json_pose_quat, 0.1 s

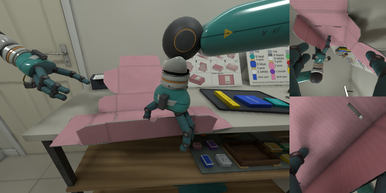R 432 -59 831, 6 5 -100, -63 -77 -8, 112, tips 0 -66 144, 12 63 146, -12 62 147. L 516 223 941, 1 -83 -56, 100 3 -4, 110, tips 0 64 146, 12 -62 146, -12 -62 146. Base. Head 0 25. Camera 199 -1 1051, 91 0 -42, 0 -100 0
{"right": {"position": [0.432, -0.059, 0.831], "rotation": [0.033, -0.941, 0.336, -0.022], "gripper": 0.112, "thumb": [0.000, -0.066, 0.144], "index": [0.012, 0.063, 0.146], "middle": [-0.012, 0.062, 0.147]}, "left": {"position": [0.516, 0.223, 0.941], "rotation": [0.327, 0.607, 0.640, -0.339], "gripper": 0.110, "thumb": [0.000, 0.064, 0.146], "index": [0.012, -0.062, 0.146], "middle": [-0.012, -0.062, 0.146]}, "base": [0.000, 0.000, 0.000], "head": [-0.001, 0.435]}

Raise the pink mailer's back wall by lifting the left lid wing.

{"right": {"position": [0.428, -0.060, 0.821], "rotation": [0.009, -0.945, 0.328, -0.009], "gripper": 0.096, "thumb": [0.000, -0.057, 0.147], "middle": [-0.012, 0.063, 0.147]}, "left": {"position": [0.509, 0.235, 0.922], "rotation": [0.254, 0.714, 0.596, -0.264], "middle": [-0.012, -0.063, 0.146]}}
